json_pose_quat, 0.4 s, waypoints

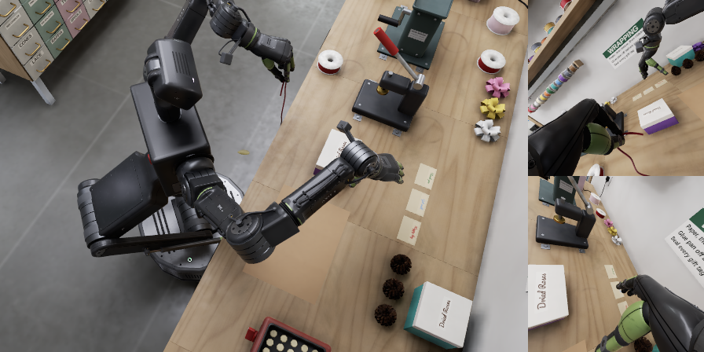R 480 -380 1072, 0 0 -100, 100 0 0, 96, tips 15 -12 123, 21 106 124, 4 106 125, -13 107 122, -28 104 102. L 347 -56 1164, 29 -19 -94, -78 52 -35, 0, tips 15 -38 126, 17 -51 125, 6 -45 63, -10 -43 56, -22 -42 51. Camera -4 -720 2062, 19 40 -90, 93 -35 4
{"right": {"position": [0.480, -0.380, 1.072], "rotation": [0.002, -0.707, -0.707, 0.000], "gripper": 0.096, "thumb": [0.015, -0.012, 0.123], "index": [0.021, 0.106, 0.124], "middle": [0.004, 0.106, 0.125], "ring": [-0.013, 0.107, 0.122], "little": [-0.028, 0.104, 0.102]}, "left": {"position": [0.347, -0.056, 1.164], "rotation": [0.085, -0.464, 0.867, -0.157], "gripper": 0.000, "thumb": [0.015, -0.038, 0.126], "index": [0.017, -0.051, 0.125], "middle": [0.006, -0.045, 0.063], "ring": [-0.010, -0.043, 0.056], "little": [-0.022, -0.042, 0.051]}}

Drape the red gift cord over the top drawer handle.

{"right": {"rotation": [0.001, -0.707, -0.707, 0.000]}, "left": {"position": [0.347, -0.055, 1.164], "thumb": [0.016, -0.056, 0.120], "index": [0.019, -0.037, 0.120], "ring": [-0.010, -0.044, 0.056], "little": [-0.021, -0.041, 0.052]}}
